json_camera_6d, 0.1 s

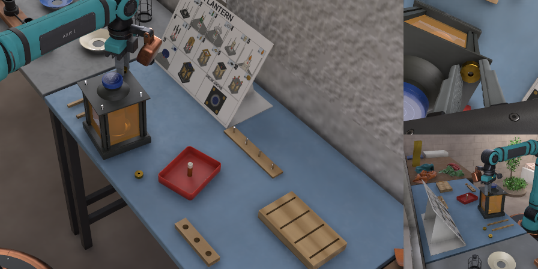R -228 -191 1729, -4 71 70, 38 -64 67, 22. Base. Camera 2105, 4 -71 -70
{"arm": {"position": [-0.228, -0.191, 1.729], "rotation": [-0.926, -0.292, 0.240, 0.376, -0.640, 0.671], "gripper": 0.022}, "base": [0.000, 0.000, 0.000]}

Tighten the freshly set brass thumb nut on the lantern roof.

{"arm": {"position": [-0.228, -0.191, 1.729], "rotation": [-0.536, -0.609, 0.584, 0.843, -0.351, 0.408], "gripper": 0.000}, "base": [0.000, 0.000, 0.000]}
